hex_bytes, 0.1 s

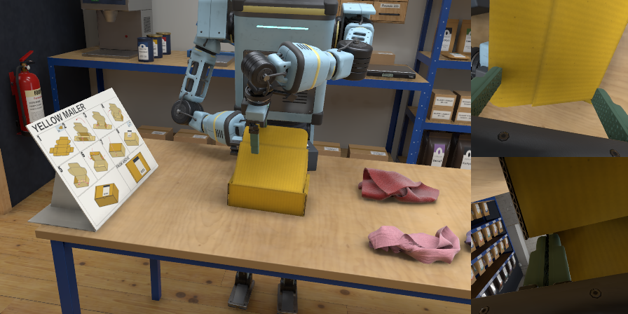R 34 477 1132, -24 14 -96, 97 -2 -25, 2. L 79 372 1075, 8 94 34, -22 35 -91, 108. Base. Camera 571, 1 38 93, 100 -3 0

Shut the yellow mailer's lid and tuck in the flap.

800800800800800800FF58037DD86F80080080005A800800800
